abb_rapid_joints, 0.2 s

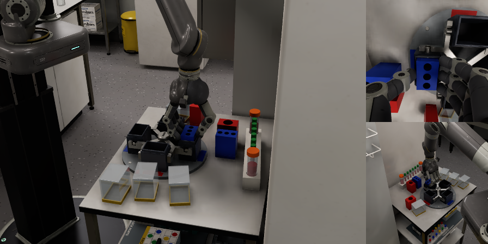R joints -45 52 -37 101 30 51 126, 587 162 939, -2 0 -100, -90 -43 2, 39, tips 0 -32 175, 30 30 178, 0 31 178, -30 31 178. Torso joints 886. Base. Camera 1343 -735 1637, -57 65 -50, 76 65 -2
MoveAbsJ [-45.0,52.0,-37.0,100.8,30.4,50.9,125.9], vmax, fine, tool0;
g_MoveTo 39.2;
Set_thumb [0.0,-31.9,175.4];
Set_index [30.3,30.3,178.2];
Set_middle [0.0,30.6,177.8];
Set_ring [-30.3,30.8,178.2];
Set_torso [886.0];
Set_base [0.0,0.0,0.0];

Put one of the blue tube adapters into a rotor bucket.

MoveAbsJ [-45.4,51.3,-37.7,100.6,29.4,52.0,126.2], vmax, fine, tool0;
g_MoveTo 49.7;
Set_thumb [0.0,-40.4,175.4];
Set_index [30.3,38.3,178.2];
Set_middle [0.0,38.6,177.8];
Set_ring [-30.3,38.3,178.1];
